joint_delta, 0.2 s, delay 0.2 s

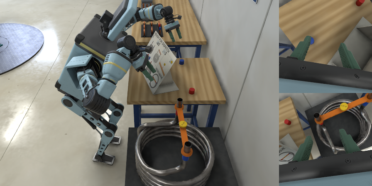R joints 136 62 -57 125 -93 106 59, 461 -298 341, 61 -1 -79, -1 -100 0, 63. L joints 137 72 -86 106 -79 72 -1, 549 342 231, 45 -34 -82, -60 -80 0, 66. Torso joints 340. Base. Camera 598 -1258 1027, -16 75 -64, 98 19 -2

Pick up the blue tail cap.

L438496428459451421470500 B500500500
